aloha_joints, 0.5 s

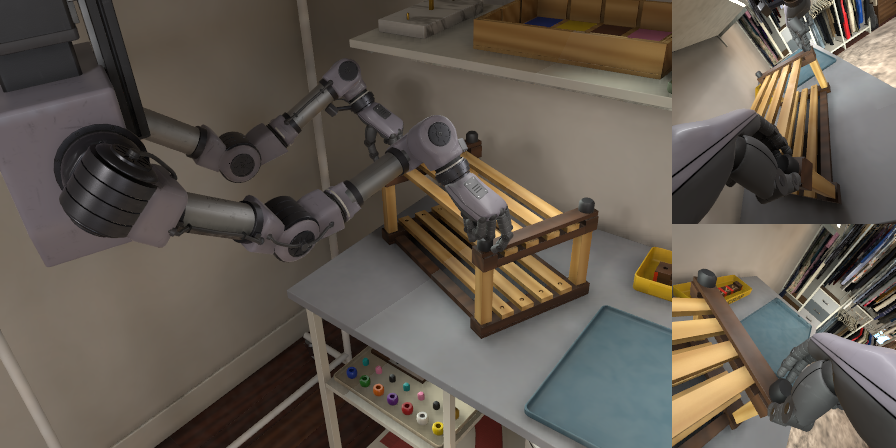R joints 45 -18 59 -48 -93 69, 652 -203 230, 0 0 -100, 42 -91 0, 36, tips 15 21 124, 23 73 125, 5 73 125, -11 40 66, -27 38 59. L joints 45 2 73 32 -95 -49, 652 194 229, 1 0 -100, -54 84 -1, 25, tips 18 -27 124, 22 -68 125, 5 -67 125, -11 -40 59, -27 -39 54. Torso joints 689. Base. Camera 48 -1013 924, 30 79 -54, 90 -41 -11
[0.791, 0.028, 1.278, 0.560, -1.662, -0.852, 0.26, 0.018, -0.027, 0.124, 0.022, -0.068, 0.125, 0.005, -0.067, 0.125, -0.011, -0.040, 0.059, -0.027, -0.039, 0.054, 0.785, -0.306, 1.021, -0.844, -1.615, 1.206, 0.38, 0.015, 0.021, 0.124, 0.023, 0.073, 0.125, 0.005, 0.073, 0.125, -0.011, 0.040, 0.066, -0.027, 0.038, 0.059, 0.689, 0.000, 0.000, 0.000]

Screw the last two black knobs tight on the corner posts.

[0.790, 0.028, 1.279, 0.559, -1.662, -0.850, 0.34, 0.016, -0.023, 0.124, 0.022, -0.071, 0.125, 0.005, -0.071, 0.125, -0.011, -0.040, 0.064, -0.027, -0.037, 0.058, 0.785, -0.306, 1.022, -0.844, -1.615, 1.206, 0.38, 0.014, 0.021, 0.124, 0.023, 0.072, 0.125, 0.005, 0.072, 0.126, -0.011, 0.040, 0.066, -0.027, 0.038, 0.059, 0.689, 0.000, 0.000, 0.000]
